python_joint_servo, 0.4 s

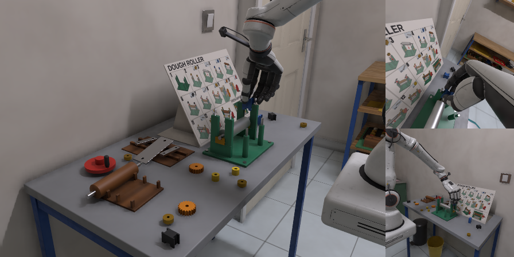R joints 2 0 124 -62 61 101, 541 -136 160, 21 4 -98, 4 -100 -3, 14, tips 21 48 176, 30 83 178, 6 83 178, -18 78 173, -39 80 155. Torso joints 483. Base. Camera 51 881 496, 54 -76 -38, -81 -58 1
arm.servo_j([0.035, -0.008, 2.159, -1.080, 1.062, 1.763])
arm.gripper.move(0.014)
arm.move_thumb(0.021, 0.048, 0.176)
arm.move_index(0.030, 0.083, 0.178)
arm.move_middle(0.006, 0.083, 0.178)
arm.move_ring(-0.018, 0.078, 0.173)
arm.move_little(-0.039, 0.080, 0.155)
torso.move(0.483)
base.move(0.000, 0.000, 0.000)

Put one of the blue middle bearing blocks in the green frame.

arm.servo_j([0.033, 0.058, 2.202, -1.122, 0.975, 1.897])
arm.gripper.move(0.000)
arm.move_thumb(0.021, 0.056, 0.174)
arm.move_index(0.030, 0.078, 0.177)
arm.move_middle(0.006, 0.079, 0.176)
arm.move_ring(-0.018, 0.076, 0.172)
arm.move_little(-0.039, 0.081, 0.155)
